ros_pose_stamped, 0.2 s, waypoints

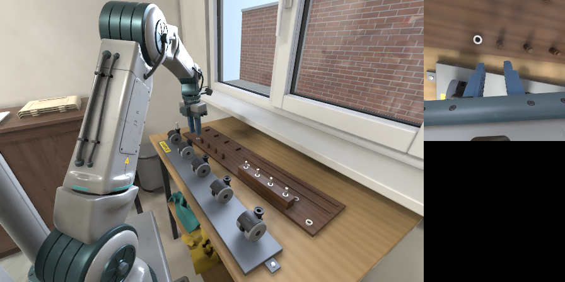R 404 419 72, 3 -2 -100, 37 -93 3, 27. Camera 161 -264 407, 37 80 -47, 90 -43 -3
pose: {position: {x: 0.4037, y: 0.4193, z: 0.0723}, orientation: {x: 0.982, y: 0.187, z: 0.011, w: 0.013}}
gripper: {position: 0.0267}

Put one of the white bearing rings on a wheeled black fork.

pose: {position: {x: 0.4160, y: 0.4378, z: 0.0680}, orientation: {x: 0.994, y: 0.107, z: 0.003, w: 0.006}}
